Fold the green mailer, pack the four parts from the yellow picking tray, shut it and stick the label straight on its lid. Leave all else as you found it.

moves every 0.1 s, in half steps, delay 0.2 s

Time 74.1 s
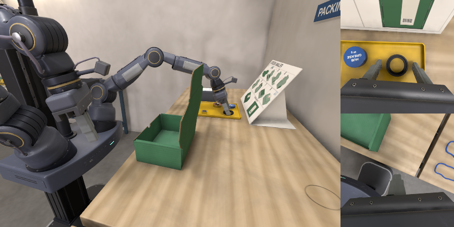C523 R452555334521598504520500402000e363481337 L580590458542589485468500405076e479515465

hold
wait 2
L498500501500500500497
hold
L498500501500500500496
L498500501500500500509
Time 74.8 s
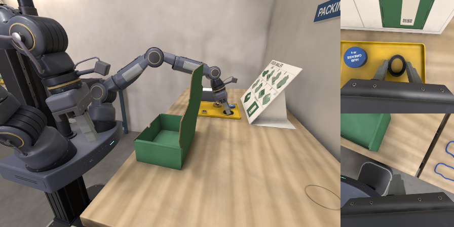C523 R452555334521598504520500402000e363481337 L580590458542589485468500405045e479515465

hold
hold
hold
hold
hold
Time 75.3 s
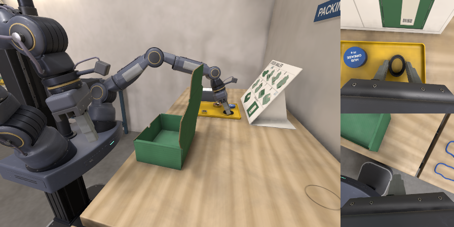C523 R452555334521598504520500402000e363481337 L580590458542589485468500405044e479516465

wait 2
L496468501
L488434500
L473408496
L455404489
L436412480501500502500
L418424470502500503500
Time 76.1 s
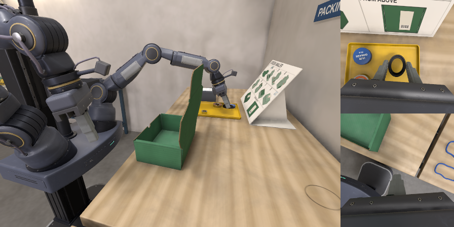C523 R452555334521598504520500402000e363481337 L576576458543589485468500405044e472506465

L405442465501500504500
L395456461501500504500e416434493
L395472461502500506500
L394482460502500506500
L393492461502500506500
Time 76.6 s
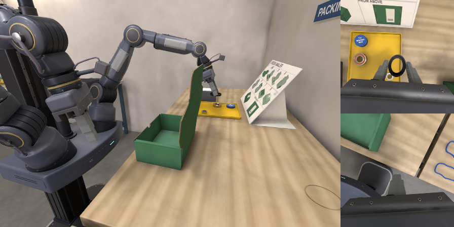C523 R452555334521598504520500402000e363481337 L552560449540591486468500405044e450487464

L389498458
L393502451502500503500
L398502443502500506500
L410504430502500506500
L422506418502500506500
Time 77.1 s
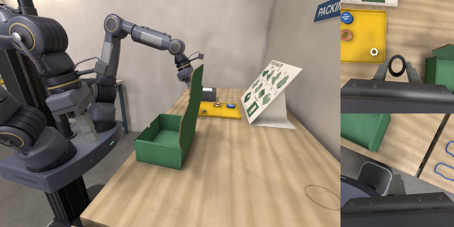C523 R452555334521598504520500402000e363481337 L526558439538592487468500405044e434480469

L436508403502500506500
L452508398502500506500
L466508391
L478508387501500504500
L488506388501500504500
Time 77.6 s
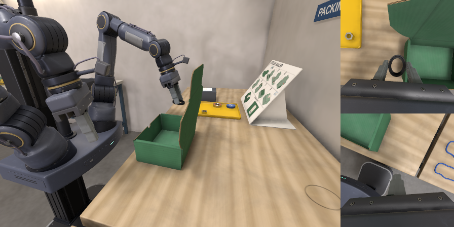C523 R452555334521598504520500402000e363481337 L507560412532594489468500405044e429478461

L492508386501502504500
L492508386e516522408
L492508390499500503500
L492506405499500503500
L495504427499500503500
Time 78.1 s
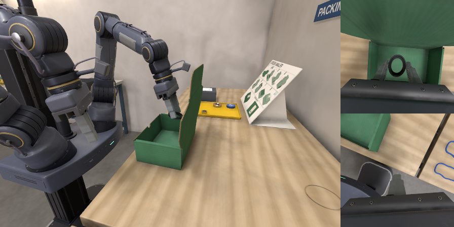C523 R452555334521598504520500402000e363481337 L504563381529595490468500405044e434483437

L498502461
hold
hold
hold
hold
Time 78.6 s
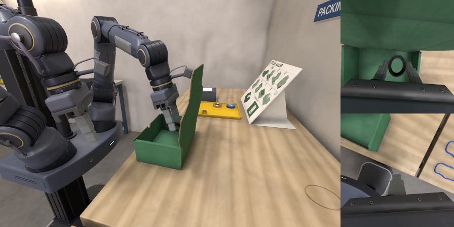C523 R452555334521598504520500402000e363481337 L503564368527596490468500405044e436487430

hold
hold
L499496506
hold
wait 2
L499524503
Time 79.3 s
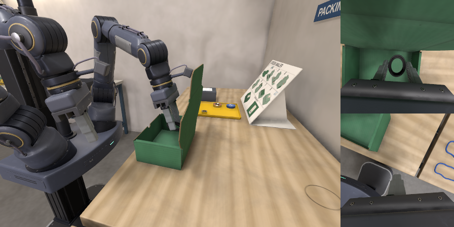C523 R452555334521598504520500402000e363481337 L503564369528596490468499405044e436487430

L499550503
L499570503
L499576503
L499574503
L498564501
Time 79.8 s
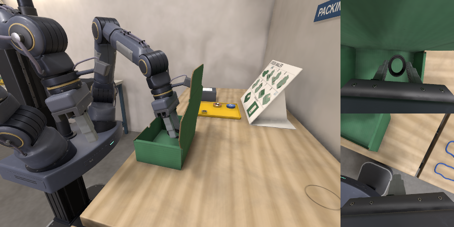C523 R452555334521598504520500402000e363481337 L503576369527596490468500405044e438489426

L498552501500498500500
L499536503500498500523
L499520503
hold
hold
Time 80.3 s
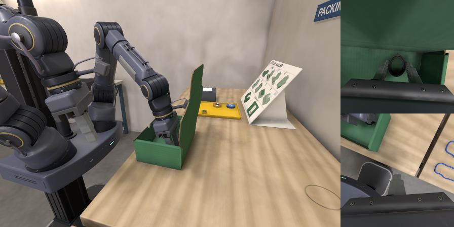C523 R452555334521598504520500402000e363481337 L503590369527596491469500405044e441493422

hold
hold
hold
hold
L499478503
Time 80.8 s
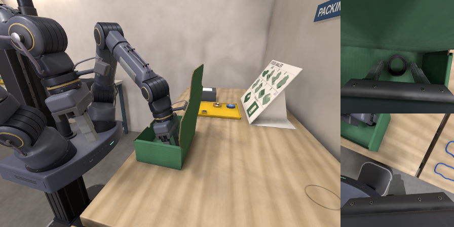C523 R452555334521598504520500402000e363481337 L503590369527596491469500405067e441493422

L499454503
L498428501
L498416501
L499408503
L499412510
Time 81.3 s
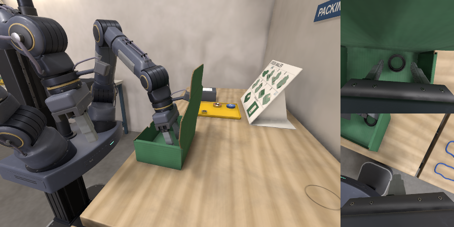C523 R452555334521598504520500402000e363481337 L504577369528596491469500405067e438489426

L500442548500492500500
L502472587502482499500
L502486609502478499500
L502488612500478500500
L503488610500478500500
